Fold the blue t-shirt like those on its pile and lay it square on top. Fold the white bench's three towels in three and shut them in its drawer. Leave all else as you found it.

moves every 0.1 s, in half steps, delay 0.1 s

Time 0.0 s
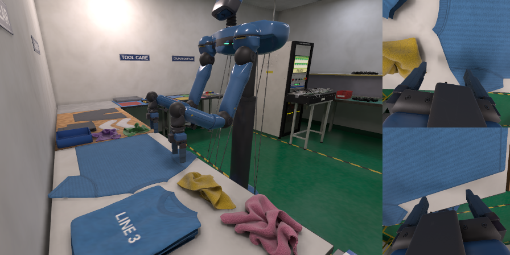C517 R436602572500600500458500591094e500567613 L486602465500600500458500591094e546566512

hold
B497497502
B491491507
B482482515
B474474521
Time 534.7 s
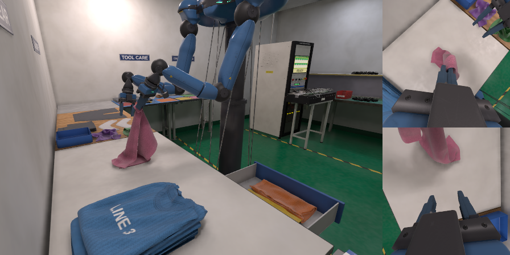C517 R403567538496595469417480448055e479529579 L436547492448583520541503591004e540527496

L549540518498500496500
L551536518498500496500
L551534518498498494500
L550534516498498494500
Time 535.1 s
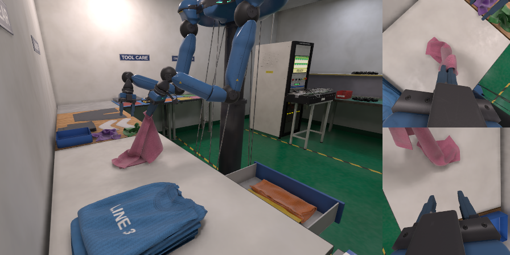C517 R403567538496595469417480448055e479529579 L448556496451585519541503591004e551530499

L549530512
L531518506501500497500
hold
hold
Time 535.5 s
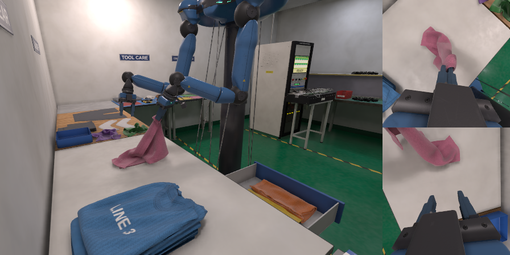C517 R403567538496595469417480448055e479529579 L457562499453587518541503591004e561531500

hold
hold
hold
hold
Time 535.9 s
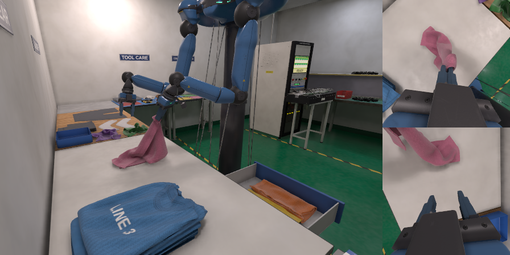C517 R402567538496595469417480448055e479529579 L457562499454587519541502591004e561531500

hold
hold
hold
hold
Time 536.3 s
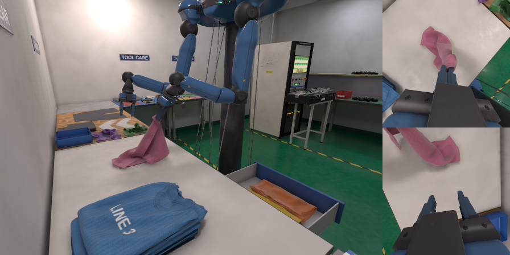C517 R403567538496595469417480448055e479529579 L457562499454587519541502591004e561531500

hold
hold
hold
hold
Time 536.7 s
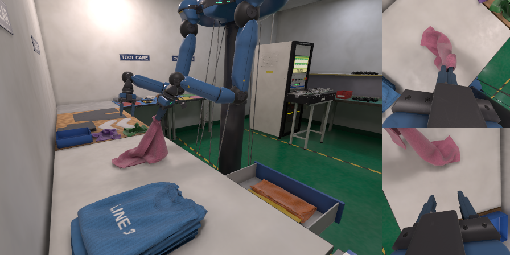C517 R403567538496595469417480448055e479529579 L457562499454587519541502591004e560531500

hold
hold
hold
hold
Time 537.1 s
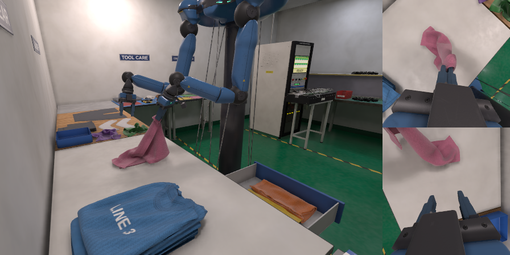C517 R403567538496595469417480448055e479529579 L457562499454587519541502591004e561531500

hold
hold
hold
hold
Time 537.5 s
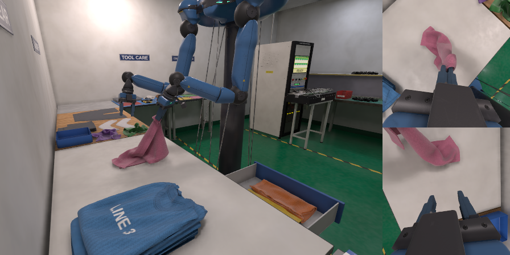C517 R403567538496595469417480448055e479529579 L457562499454587519541502591004e561531500

hold
hold
hold
hold
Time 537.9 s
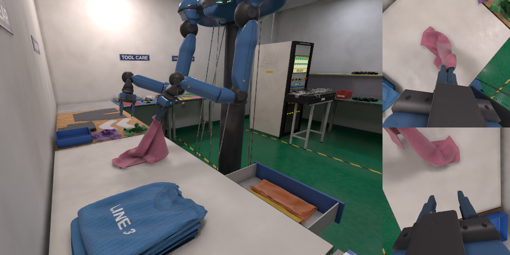C517 R403567538496595469417480448055e479529579 L457562499454587519541502591004e561531500

hold
hold
hold
hold
